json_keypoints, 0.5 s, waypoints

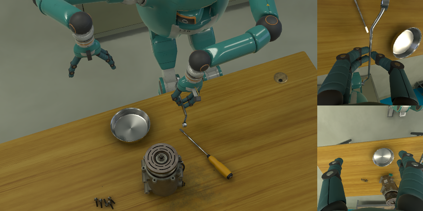R 357 -453 273, 0 0 -100, 0 100 0, 126, tips 0 -75 146, 12 74 147, -12 74 147. L 493 -165 124, -1 -25 -97, -3 -97 25, 1, tips 0 9 145, 12 -9 146, -12 -9 146. Camera 1523 -479 1729, -54 12 -83, 28 96 -4
{"right": {"points": [356.5, -452.5, 393.2, 356.6, -525.6, 273.2, 356.6, -379.5, 273.2], "thumb": [0.0, -74.9, 145.6], "index": [11.5, 73.6, 146.7], "middle": [-11.5, 73.6, 146.7]}, "left": {"points": [494.7, -134.6, 240.3, 492.8, -175.0, 126.9, 493.5, -154.8, 121.6], "thumb": [0.0, 9.0, 144.7], "index": [11.5, -8.9, 146.1], "middle": [-11.5, -9.0, 146.1]}}

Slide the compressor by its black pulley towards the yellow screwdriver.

{"right": {"points": [356.5, -452.4, 393.2, 356.6, -525.5, 273.2, 356.6, -379.4, 273.2]}, "left": {"points": [496.4, -137.2, 238.4, 493.7, -180.0, 125.9, 494.5, -160.8, 120.3], "thumb": [0.0, -4.3, 138.4], "index": [11.5, 1.0, 142.1], "middle": [-11.5, 1.5, 141.7]}}
